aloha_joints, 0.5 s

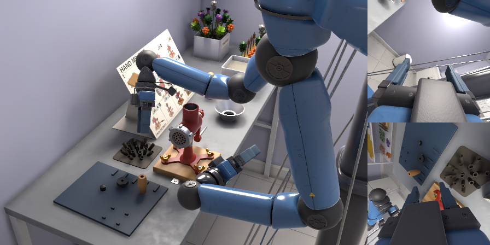R joints -10 26 80 36 -109 -19, 535 -5 140, -20 53 -82, 58 -61 -54, 54. L joints 2 -27 108 86 -112 -41, 181 13 157, -35 -94 0, -49 18 85, 94. Torso joints 769. Base. Camera -43 938 901, 35 -76 -55, -90 -43 1
[0.030, -0.464, 1.885, 1.507, -1.957, -0.715, 1.00, -0.182, 0.452, 1.396, 0.631, -1.897, -0.324, 0.57, 0.769, 0.000, 0.000, 0.000]

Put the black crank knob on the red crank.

[0.030, -0.464, 1.885, 1.507, -1.957, -0.715, 1.00, -0.510, 0.608, 1.103, 0.194, -1.718, -0.638, 0.57, 0.769, 0.000, 0.000, 0.000]
